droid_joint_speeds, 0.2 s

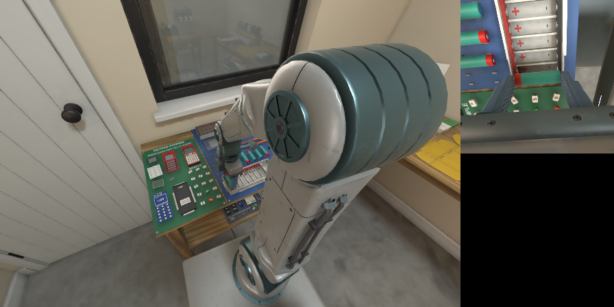R joints -6 -3 -9 139 -1 44 84, 350 -14 57, 0 0 -100, -100 -7 0, 64. Torso joints 357. Base. Camera -2 121 586, 64 -25 -72, -37 -93 0

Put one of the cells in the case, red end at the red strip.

[0.01, 0.06, -0.01, 0.03, 0.01, -0.09, -0.03, 0.51, 0.000, 0.000, 0.000, 0.00]
